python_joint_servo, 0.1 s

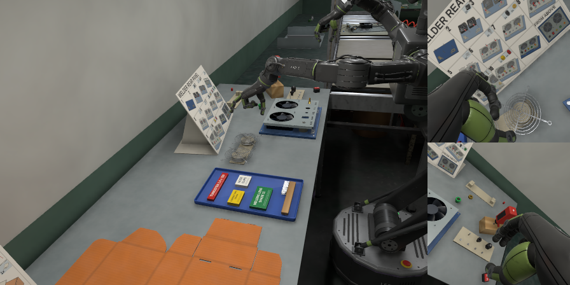R joints 136 69 -99 124 91 -89 54, 394 -272 333, 1 -2 -100, 100 -1 1, 36, tips 15 21 124, 23 72 126, 6 72 125, -10 40 66, -22 39 59. L joints 101 45 -104 79 77 -56 40, 632 271 152, -3 0 -100, -100 1 3, 61, tips 15 -5 124, 19 -31 88, 4 -132 118, -9 -33 68, -19 -34 62. Torso joints 423. Base. Camera 315 1497 690, 33 -82 -47, -94 -34 -7
right.servo_j([2.381, 1.211, -1.724, 2.172, 1.597, -1.550, 0.950])
right.gripper.move(0.036)
right.move_thumb(0.015, 0.021, 0.124)
right.move_index(0.023, 0.072, 0.126)
right.move_middle(0.006, 0.072, 0.125)
right.move_ring(-0.010, 0.040, 0.066)
right.move_little(-0.022, 0.039, 0.059)
left.servo_j([1.761, 0.786, -1.816, 1.385, 1.336, -0.981, 0.704])
left.gripper.move(0.061)
left.move_thumb(0.015, -0.005, 0.124)
left.move_index(0.019, -0.031, 0.088)
left.move_middle(0.004, -0.132, 0.118)
left.move_ring(-0.009, -0.033, 0.068)
left.move_little(-0.019, -0.034, 0.062)
torso.move(0.423)
base.move(0.000, 0.000, 0.000)

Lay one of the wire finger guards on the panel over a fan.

right.servo_j([2.379, 1.213, -1.725, 2.174, 1.595, -1.549, 0.951])
right.gripper.move(0.037)
right.move_thumb(0.015, 0.020, 0.124)
right.move_index(0.024, 0.073, 0.125)
right.move_ring(-0.010, 0.040, 0.065)
right.move_little(-0.021, 0.039, 0.059)
left.servo_j([1.691, 0.773, -1.851, 1.378, 1.270, -0.905, 0.752])
left.move_ring(-0.010, -0.033, 0.067)
left.move_little(-0.018, -0.034, 0.062)
